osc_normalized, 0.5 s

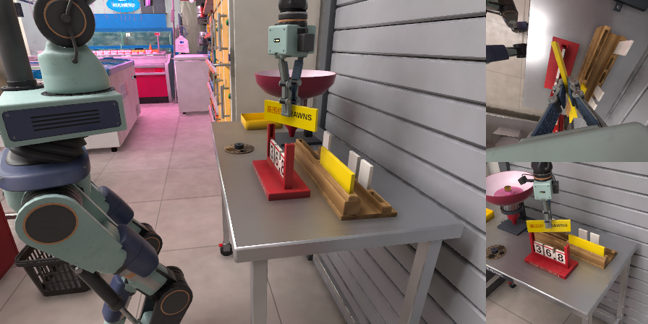R 455 -234 929, 0 -1 -100, 99 11 0, 7. Base. Camera -26 -778 1076, 50 78 -37, 84 -54 -1

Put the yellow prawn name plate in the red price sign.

[-0.111, 0.004, -0.005, -0.001, -0.008, -0.571, 1.00, 0.000, 0.000, 0.000]
